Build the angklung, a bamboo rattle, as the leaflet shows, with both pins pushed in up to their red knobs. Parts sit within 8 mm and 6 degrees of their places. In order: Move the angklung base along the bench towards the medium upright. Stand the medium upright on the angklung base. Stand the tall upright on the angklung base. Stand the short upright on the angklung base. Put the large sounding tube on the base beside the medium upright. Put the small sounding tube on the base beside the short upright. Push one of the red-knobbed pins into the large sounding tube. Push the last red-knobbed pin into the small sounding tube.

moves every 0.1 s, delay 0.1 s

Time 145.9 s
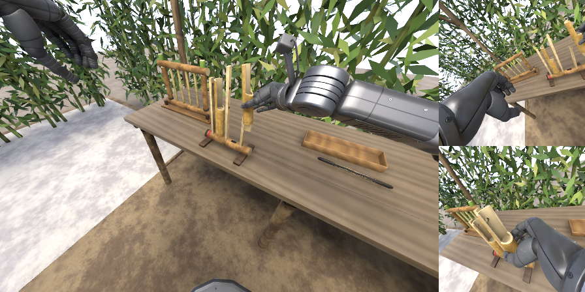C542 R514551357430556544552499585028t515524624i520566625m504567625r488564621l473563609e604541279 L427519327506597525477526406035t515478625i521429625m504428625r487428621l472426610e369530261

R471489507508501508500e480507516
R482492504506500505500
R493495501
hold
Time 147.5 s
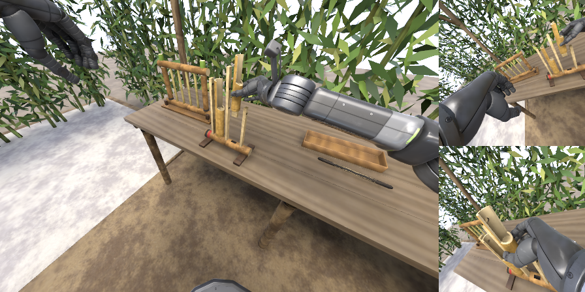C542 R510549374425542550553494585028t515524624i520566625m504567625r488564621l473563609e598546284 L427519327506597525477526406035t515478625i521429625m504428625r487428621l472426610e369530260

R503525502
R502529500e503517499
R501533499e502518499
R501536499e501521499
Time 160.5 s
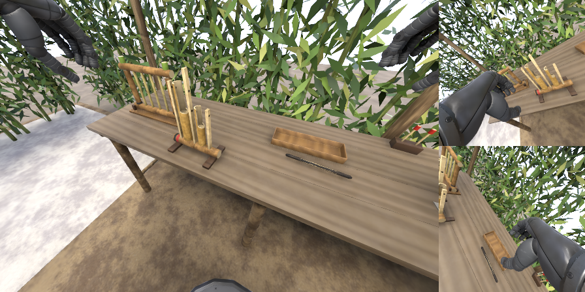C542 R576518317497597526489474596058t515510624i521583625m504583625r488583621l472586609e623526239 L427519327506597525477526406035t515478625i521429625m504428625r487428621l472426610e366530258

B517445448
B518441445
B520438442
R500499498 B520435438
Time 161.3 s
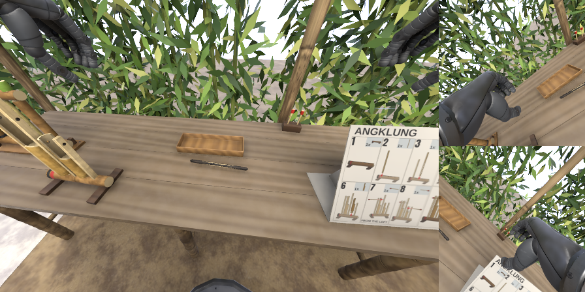C542 R575518317497597526489474596058t515510624i521583625m504583625r488583621l472586609e621526240 L427519327506597525477526406035t515478625i521429625m504428625r487428621l472426610e364530256

B520433436
B520435439
B520437441
B519441444
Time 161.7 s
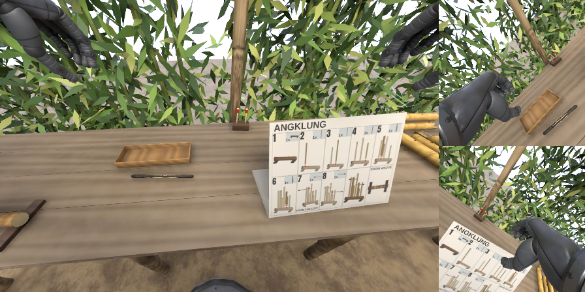C542 R575518317497597526489474596058t515510624i521583625m504583625r488583621l472586609e621526240 L427518327506597525477526406035t515478625i521429625m504428625r487428621l472426610e364530256

B517445448
B516449453
B515454457
B513461463
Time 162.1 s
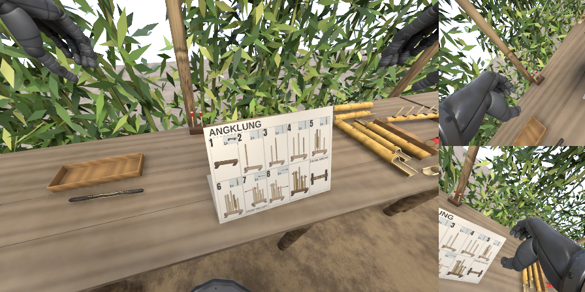C542 R575518317497597526489474596058t515510624i521583625m504583625r488583621l472586609e622526239 L427518327506597525477526406035t515478625i521429625m504428625r487428621l472426610e365530258

B511467468
B509474474
B507480481
B505487488
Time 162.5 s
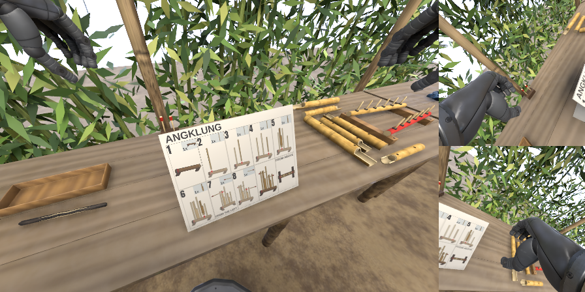C542 R575518317496597526489474596058t515510624i521583625m504583625r488583621l472586609e623526239 L426518327505597525477525406035t515478625i521429625m504428625r487428621l472426610e366530259

B502494494
hold
hold
hold
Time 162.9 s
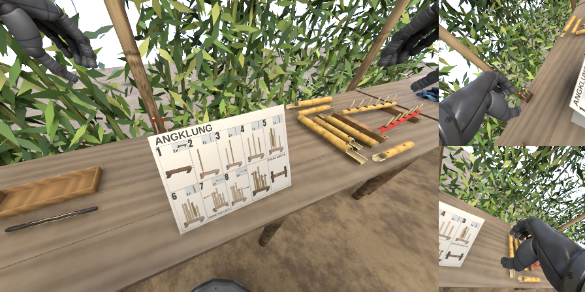C542 R575518317497597526489474596058t515510624i521583625m504583625r488583621l472586609e625526238 L426519327506597525477526406035t515478625i521429625m504428625r487428621l472426610e368530261

hold
hold
hold
hold
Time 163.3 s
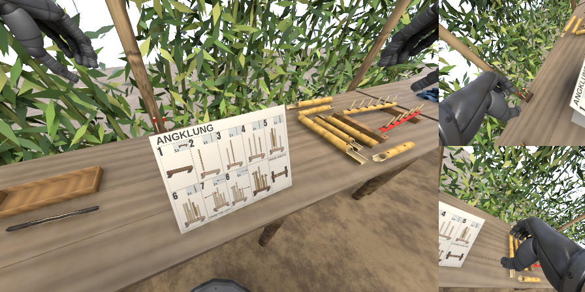C542 R575518317497597526489474596058t515510624i521583625m504583625r488583621l472586609e625526238 L427519327506597525477526406035t515478625i521429625m504428625r487428621l472426610e369530261

hold
L500502503500500501500t500497500i500502500m500502500r500502500l500502500
L500507509500501502500t500494499m500501500
L500515520500502504500t500498500
L499521530499503505500m500501500
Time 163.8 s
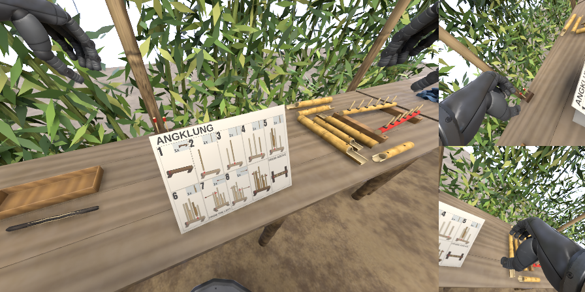C542 R575518317497597526489474596058t515510624i521583625m504583625r488583621l472586609e625526238 L427521330504597525475525406030t515475624i521431625m504429625r487430621l473428610e369531262

L499527538499503507500
L498532543499504508500
L499534544499504508500
L499533544499504508500e511504518
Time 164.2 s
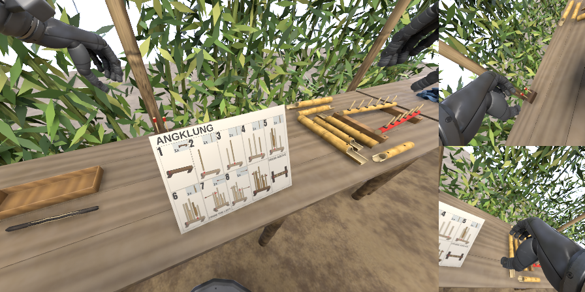C542 R575518317497597526489474596058t515510624i521583625m504583625r488583621l472586609e625526238 L426532346496597523468520407030t515476625i521431625m504430625r487430621l473428610e372533267

L499532544500504508500
L499532544500504508500
L499533544500504508500
L499533544500504508500
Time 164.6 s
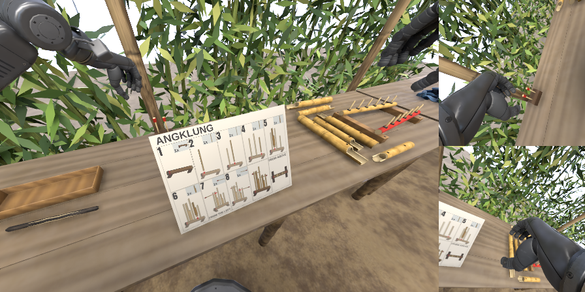C542 R575518317497597526489474596058t515510624i521583625m504583625r488583621l472586609e625526238 L425546365486597522461515409030t515476625i521431625m504430625r487430621l473428610e377535276

L498533544500504509500
L498532544500504509500e524506524
L499533544500504508500e528505526
L499532543500504508500
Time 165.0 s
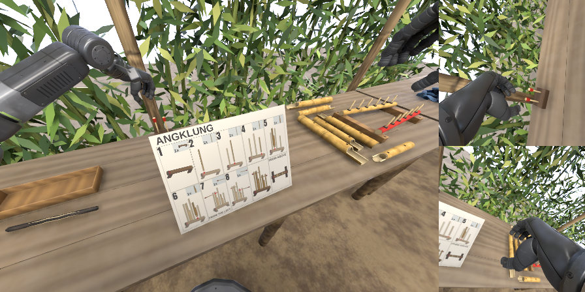C542 R575518317497597526489474596058t515510624i521583625m504583625r488583621l472586609e625526238 L424561383476595521454508412030t515476625i521431625m504430625r487430621l473428610e386539286

L499533537500503507500
L499533529500503506500
L499531518
L499527509
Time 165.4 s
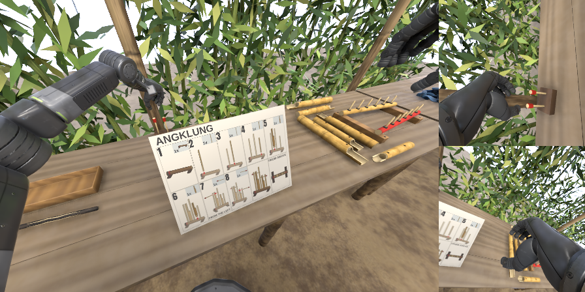C542 R575518317497597526489474596058t515510624i521583625m504583625r488583621l472586609e625526238 L424575397468592522450503414030t515476625i521431625m504430625r487430621l473428610e397543295

L499519503
L500511500
L500504499
L500501499500500501500
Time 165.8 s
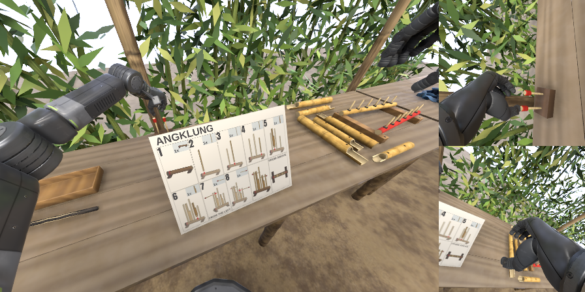C542 R575518317497597526489474596058t515510624i521583625m504583625r488583621l472586609e625526238 L424582399468592522449503414030t515476625i521431625m504430625r487430621l473428610e399547296

hold
hold
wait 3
L499497498
hold
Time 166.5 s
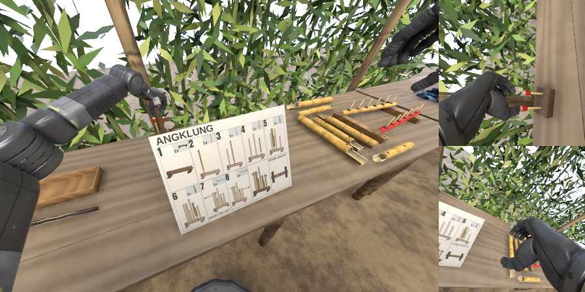C542 R575518317497597526489474596058t515510624i521583625m504583625r488583621l472586609e625526238 L424582399467592522449503414030t515476625i521431625m504430625r487430621l473428610e399547296

hold
L500499499
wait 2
L503500499
L506500500
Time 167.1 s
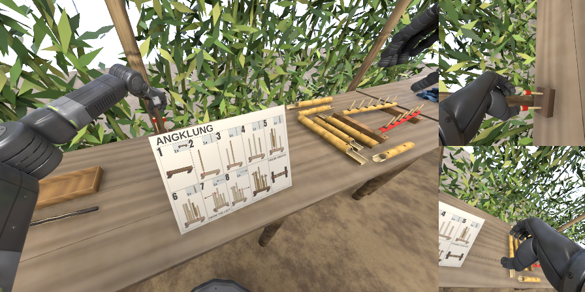C542 R575518317497597526489474596058t515510624i521583625m504583625r488583621l472586609e625526238 L424582399467592522449503414030t515476625i521431625m504430625r487430621l473428610e399547296

L510503500
L511506501501500500500
L509512500
L504515500
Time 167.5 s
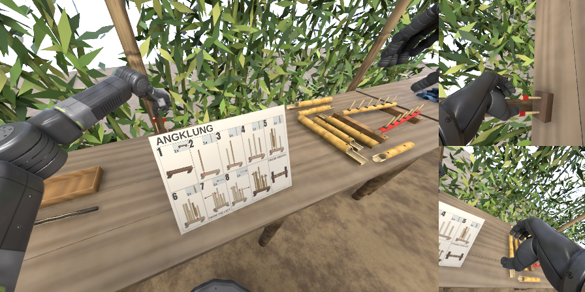C542 R575518317497597526489474596058t515510624i521583625m504583625r488583621l472586609e625526238 L428584399467592523449503414030t515476625i521431625m504430625r487430621l473428610e400548297

L501517499e500505501
L500514499
L499510499
L499505499
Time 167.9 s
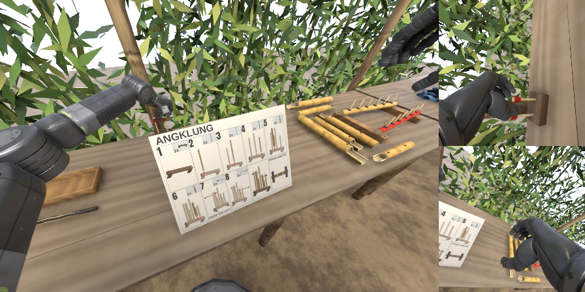C542 R575518317497597526489474596058t515510624i521583625m504583625r488583621l472586609e625526238 L429591399467592523449503414030t515476625i521431625m504430625r487430621l473428610e400550297

L499502499
L500500499
hold
hold
hold
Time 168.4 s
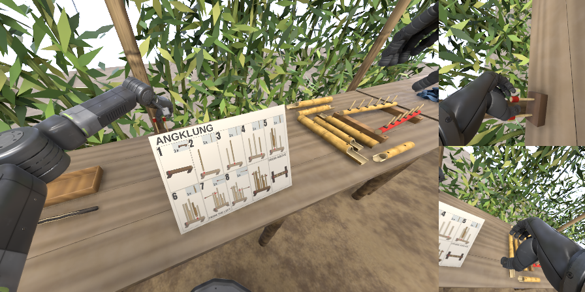C542 R575518317497597526489474596058t515510624i521583625m504583625r488583621l472586609e625526238 L429592399467592523449503414030t515476625i521431625m504430625r487430621l473428610e400551297

Lt500494500i500505500m500504501r500504500l500505500
hold
Lt500494500i500505500m500505500r500504500l500505500
Lt500495500i500505500m500506500r500504500l500506500
Lt500495500i500505500m500506500r500504500l500506500
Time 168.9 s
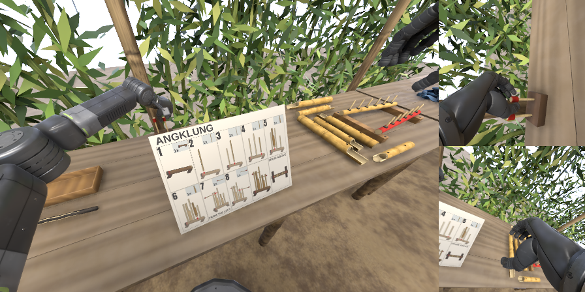C542 R575518317497597526489474596058t515510624i521583625m504583625r488583621l472586609e625526238 L429592399467592523449503414018t515469625i521436625m504435626r487435621l472434610e400551297

Lt500495500i500506500m500506500r500504500l500506500
Lt500495500i500506500m500506500r500504500l500506500
Lt500499499i500502499m500501499r500505500l500506500
Lt500494498i500502499m500501499r500508500
